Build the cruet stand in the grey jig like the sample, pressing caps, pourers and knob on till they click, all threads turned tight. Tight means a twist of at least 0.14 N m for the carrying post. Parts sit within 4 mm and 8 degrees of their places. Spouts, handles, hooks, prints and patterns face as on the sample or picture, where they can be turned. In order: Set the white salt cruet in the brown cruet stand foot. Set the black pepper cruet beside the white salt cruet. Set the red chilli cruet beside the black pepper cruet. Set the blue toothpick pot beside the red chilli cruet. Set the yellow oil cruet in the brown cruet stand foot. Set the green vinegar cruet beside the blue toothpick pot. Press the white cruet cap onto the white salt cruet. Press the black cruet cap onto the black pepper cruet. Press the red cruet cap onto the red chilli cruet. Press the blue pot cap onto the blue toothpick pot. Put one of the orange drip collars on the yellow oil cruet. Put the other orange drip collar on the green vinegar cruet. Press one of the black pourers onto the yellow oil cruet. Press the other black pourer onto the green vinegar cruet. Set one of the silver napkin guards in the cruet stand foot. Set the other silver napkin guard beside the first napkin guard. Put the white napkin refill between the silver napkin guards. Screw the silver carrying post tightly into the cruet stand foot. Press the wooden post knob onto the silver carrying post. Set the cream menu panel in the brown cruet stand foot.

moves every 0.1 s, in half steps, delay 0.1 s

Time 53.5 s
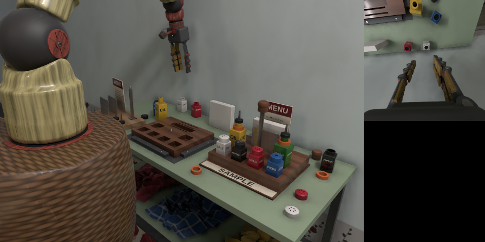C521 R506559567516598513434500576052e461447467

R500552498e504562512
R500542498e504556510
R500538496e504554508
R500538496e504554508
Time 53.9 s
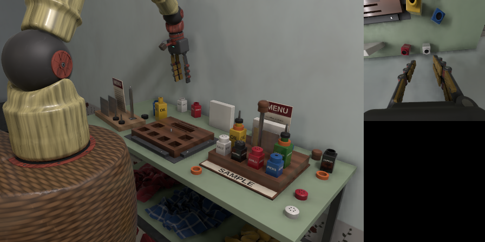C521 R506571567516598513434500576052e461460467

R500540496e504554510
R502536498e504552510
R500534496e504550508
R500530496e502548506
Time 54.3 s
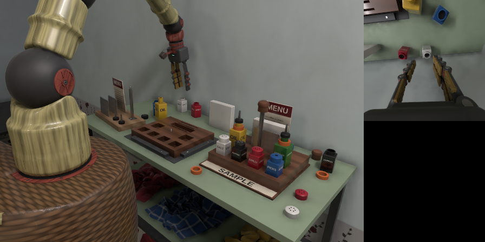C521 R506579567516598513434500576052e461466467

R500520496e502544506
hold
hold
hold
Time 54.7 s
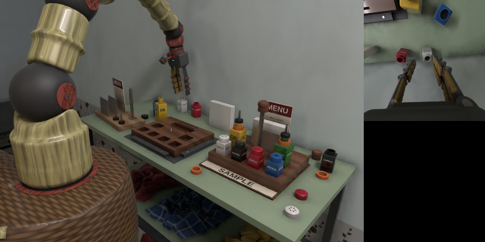C521 R506583567516598513434500575052e461472467

hold
hold
R498508506
R496520512
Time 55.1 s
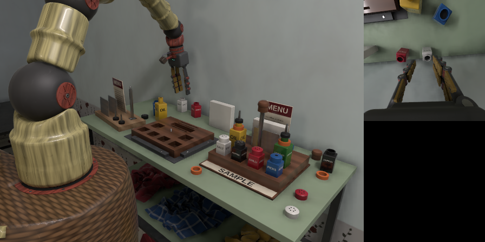C521 R506583567516598513434500576052e461473467

R494536512
R496542508502498500500
R498542500
R500532498502500500480
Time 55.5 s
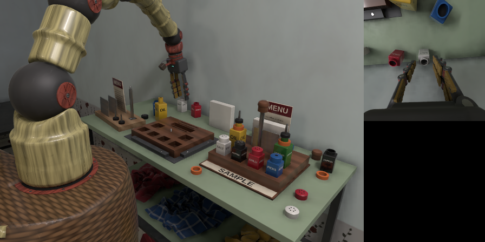C521 R505592570515598514434500575052e462477470

R500524496
R500516496
hold
hold
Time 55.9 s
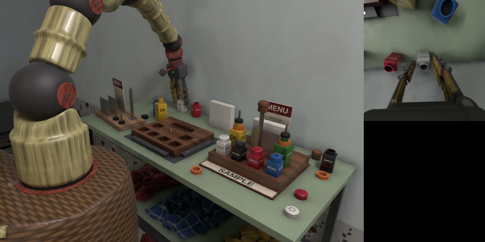C521 R505597570515598514434500575050e462480472

hold
hold
hold
R502478496
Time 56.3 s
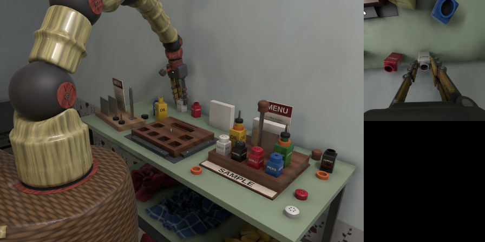C521 R505597570515598514434500575035e462480472

R502458490500500500495
R501436474500498500500
R498428454
R496426436
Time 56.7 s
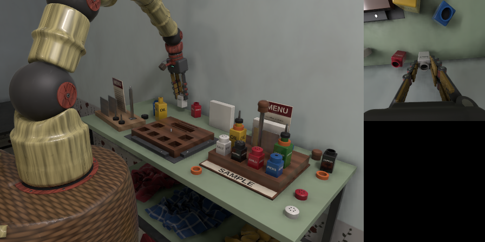C521 R505588566515598514433500575034e461475468

R493438420500500500500
R487454408
R481464403498498500500
R475474401
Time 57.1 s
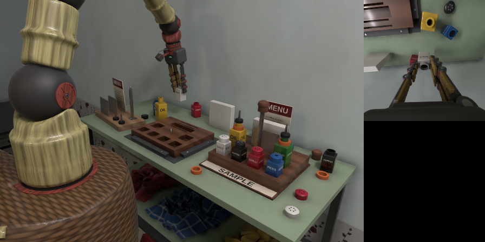C521 R503576549516598515433499574034e458460454

R469480401
R463488403498498502500
R459492405
R453498406
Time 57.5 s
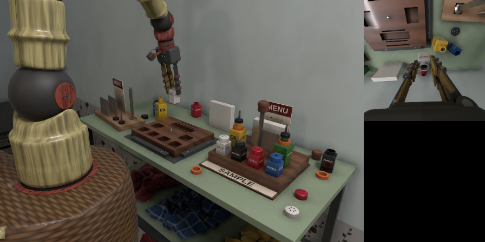C521 R496573529515598515432499573034e452450438

R447504408498498500500
R443508414
R441512418
R437518422498500502500
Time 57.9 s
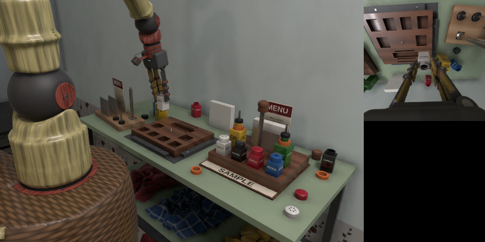C521 R484575510516598515431500572034e445443424

R434524428498498502500
R442528442
R451530456
R469528473
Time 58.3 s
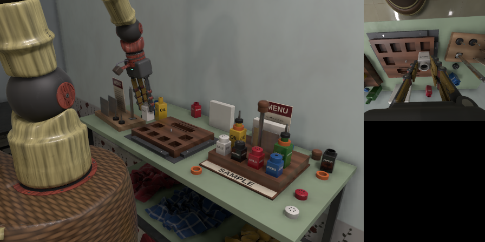C521 R470581496515598515430500572034e439441413

R484522485
R496508494
hold
R500496496
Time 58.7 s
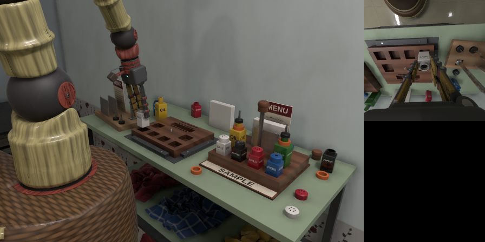C521 R468585494515598514430500572034e438442414

hold
hold
hold
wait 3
R500508500
